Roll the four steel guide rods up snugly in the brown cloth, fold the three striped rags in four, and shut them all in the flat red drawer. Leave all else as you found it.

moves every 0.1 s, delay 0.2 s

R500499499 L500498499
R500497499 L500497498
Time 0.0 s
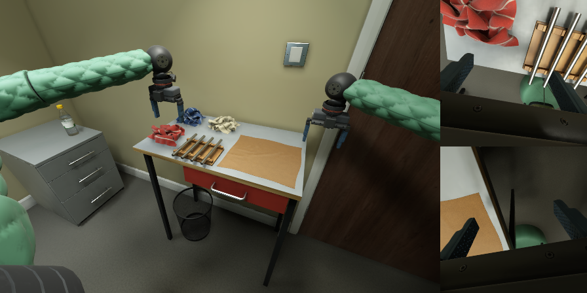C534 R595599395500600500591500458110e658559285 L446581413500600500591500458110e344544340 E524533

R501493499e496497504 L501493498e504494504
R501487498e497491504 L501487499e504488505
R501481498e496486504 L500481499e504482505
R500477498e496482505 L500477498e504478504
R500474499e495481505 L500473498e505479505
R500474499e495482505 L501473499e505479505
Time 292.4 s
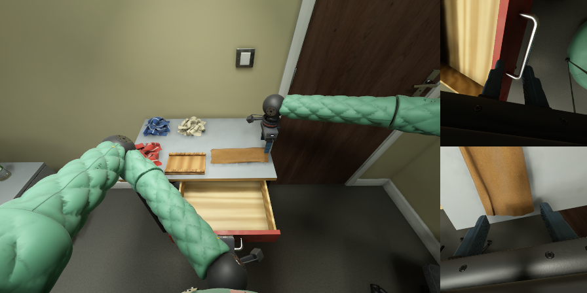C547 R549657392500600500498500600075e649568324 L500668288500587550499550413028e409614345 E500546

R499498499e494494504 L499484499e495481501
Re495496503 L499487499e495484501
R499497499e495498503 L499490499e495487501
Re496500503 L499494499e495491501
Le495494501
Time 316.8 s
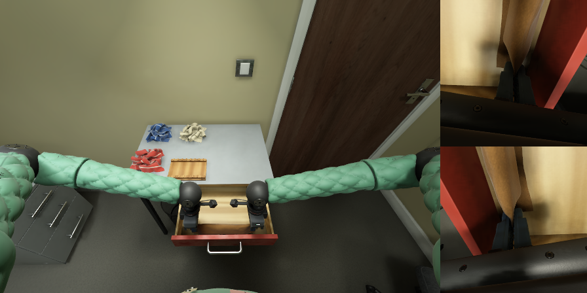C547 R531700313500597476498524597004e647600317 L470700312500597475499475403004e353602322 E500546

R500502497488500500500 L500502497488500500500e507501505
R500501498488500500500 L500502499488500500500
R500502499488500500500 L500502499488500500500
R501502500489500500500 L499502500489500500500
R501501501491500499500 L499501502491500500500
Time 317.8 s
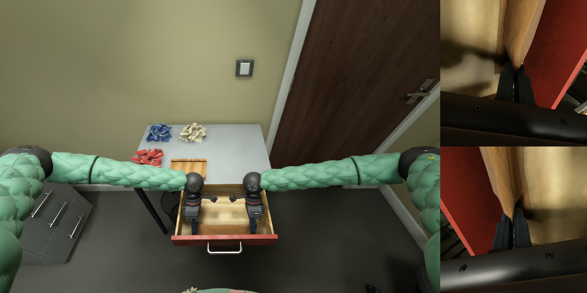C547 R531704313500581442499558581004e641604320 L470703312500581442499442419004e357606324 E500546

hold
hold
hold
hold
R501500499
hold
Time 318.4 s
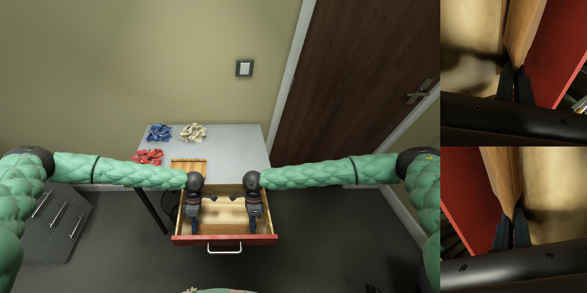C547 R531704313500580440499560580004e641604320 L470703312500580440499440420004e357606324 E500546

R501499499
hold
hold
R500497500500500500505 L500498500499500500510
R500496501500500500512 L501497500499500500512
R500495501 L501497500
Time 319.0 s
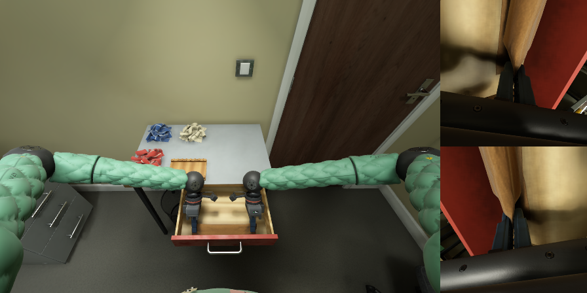C547 R531704313500580440499560580004e641604320 L470703312500580440499440420004e358606324 E500546

R500494502500500500508 L501496501500500500518
R500491505502500500500 L500491504502500500500
R499487509504500500500 L500487508504500500500
R499485509507500500500 L499485509507500500500
R499485507510500500503 L500485508509500500504e497486505
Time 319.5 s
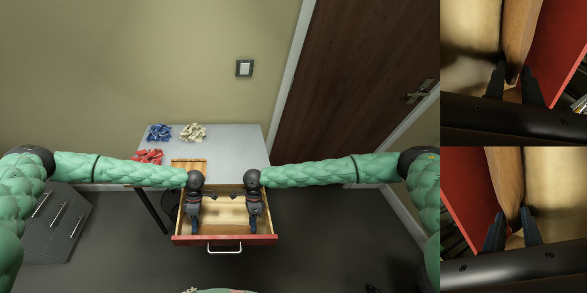C547 R531701315500581441499559581023e642602320 L470701314500581441499441419022e357604325 E500546

R500485507511500500500e504487503 L500485507511500500500
R500485507511500500500e504486503 L500485507511500500500
R500484506512500500500 L500484507512500500500
R500482505513500500505 L500482506513500500504
R500480505513500500500 L500480504514500500500
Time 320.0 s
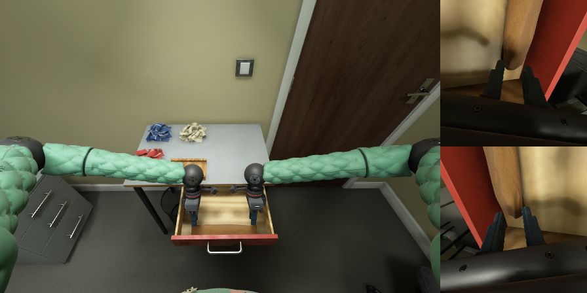C547 R531693320500590457499543590026e646595320 L470693319500590457499457410026e354597326 E500546

R499480505513500500500 L500480504513500500500
R499481504512500500500 L500481504512500500500
R500483503511500500500 L499483503510500500500
R500483503510500500500 L499484503509500501500
R500484502509500500500 L500484503509500501500
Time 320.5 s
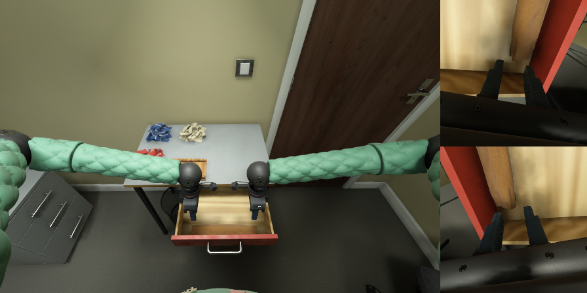C547 R531683323500598479499521598031e650589319 L470683322500598479499479402030e350591326 E500546

R500490501505500500500 L501490501506500500500
L500496499
hold
hold
hold
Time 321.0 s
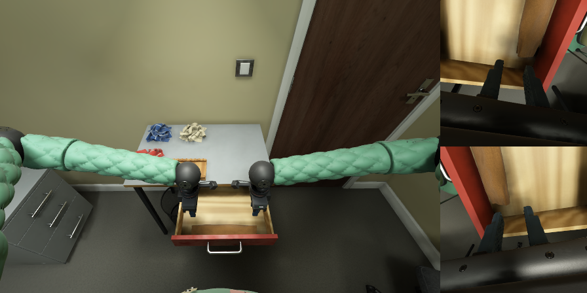C547 R531678324500599490499510599031e651587318 L470679323500599489500489401030e350589326 E500546

hold
R494483512506501500500e494491509 L498480515506502500500e498484503
R488470527511502499500 L495464531511504500500e494472504
R482472534509502499500 L492466537509504500500e493472502
R479485534 L489479535503504500500
R478491534500501500500 L488485535500504500500
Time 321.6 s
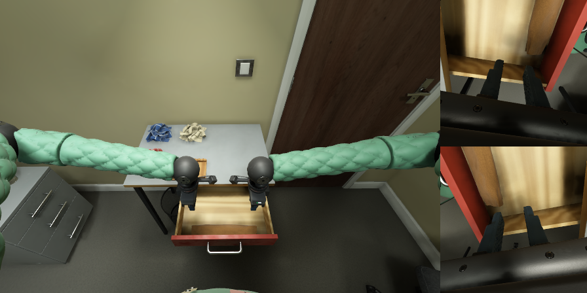C547 R528671332500600499501501600031e647583323 L469669332500600499496499400030e347581326 E500546

R478491534500502500500 L488485535500504500500
R479491533 L489485533500504500500
R478491534 L488485534500504500500
R477494535500502500500e473497520 L486490535501505500500e497489500
R474497539e469499521 L483494539501506500500e498490501
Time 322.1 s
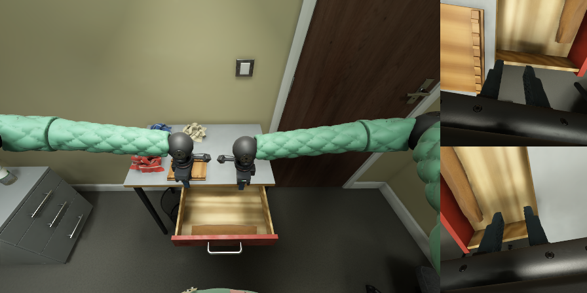C547 R516666350501600500503500600031e636581333 L463662350500600499489499401030e344573324 E500546

R472498541501502501500e467502520 L481497541500507500500e500493501
R472499541501502501500e467503519 L482497541500507500500e501495502
R473499540501502500500 L482496541501507500500e503497503
R473499540500502500500 L482496540501507500500e504497504
R473497541501502500500 L482495541501507500500
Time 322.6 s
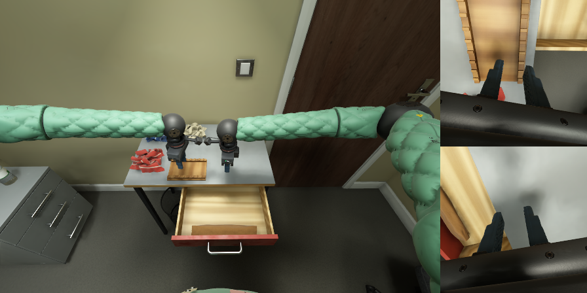C547 R502665372500600500507500600031e620580343 L454659372500600499477499403030e343568324 E500546

R474498540501502500500 L483496539500507500500
R474498540 L483496540500507500500
R474499540501502501500 L483496541501507501500
R477501537501503501500 L485498536501507501500e512500511
R479503534 L487500532501507500500e512500511
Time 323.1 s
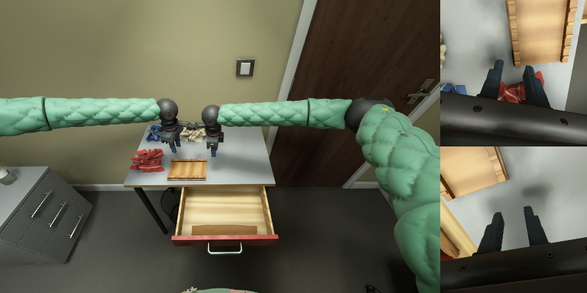C547 R488665394501600499509500600031e601582351 L444658394501600499464499407030e345567325 E500546

R481504531501502500500e463505509 L487501529501507500500
R481504530501502500500e462505508 L487502529501508500500
R481504531501502500500 L488502529500508500500
R482506530501503500500 L488503528500507500500
R484509528501503500500 L490505527501507501500
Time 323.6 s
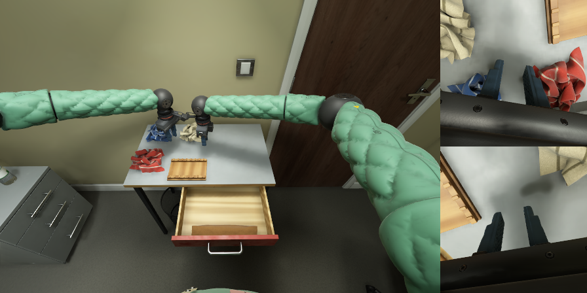C547 R476668412500600500514500599031e584583355 L436660412500600500451500413030e349566329 E500546

R487512523 L492507524501507501500
R493508512501501501500 L497505513
R499502504
R502498499 L501497499
R501498498500500500500
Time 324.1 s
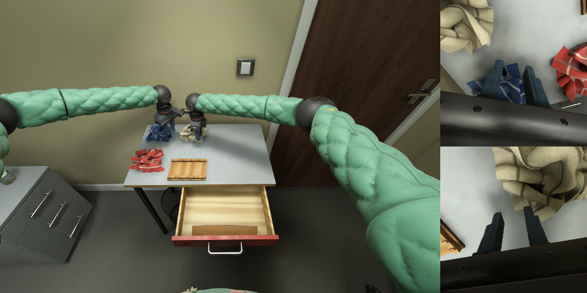C547 R469673424500600500518500598031e573587355 L433663423500600499443499418030e353568331 E500546

L501498499
hold
R501499499
hold
L502498498
